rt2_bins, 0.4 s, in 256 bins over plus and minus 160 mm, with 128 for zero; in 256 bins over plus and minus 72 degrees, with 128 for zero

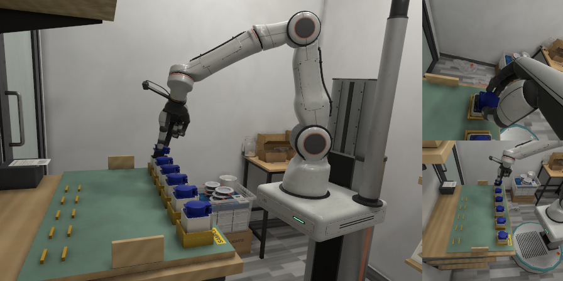R 447 -380 132, 23 -4 -97, -48 -88 -8, 37, tips 21 36 176, 33 94 178, 8 95 178, -15 60 80, -31 59 73. Base. Camera 829 684 380, -48 -85 -19, -87 48 5

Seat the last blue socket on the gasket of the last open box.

0 135 127 125 131 148 128 214 128 128 128 128 128 128 128 128 128 128 128 128 128 128 128 128 128 128
